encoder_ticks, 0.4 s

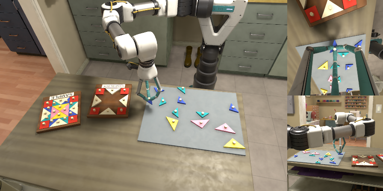R joints 105 59 -95 94 -85 94 73, 545 -290 67, 0 0 -100, -79 62 0, 7, tips 0 -11 198, 8 4 198, -9 4 198. Torso joints 288. Base. Camera 1143 -126 758, -65 -21 -73, -23 97 -7
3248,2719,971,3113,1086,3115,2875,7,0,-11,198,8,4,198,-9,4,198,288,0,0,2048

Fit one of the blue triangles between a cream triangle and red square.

3264,2831,958,3039,1063,3135,2718,0,0,-6,196,1,0,195,-1,0,195,288,0,0,2048
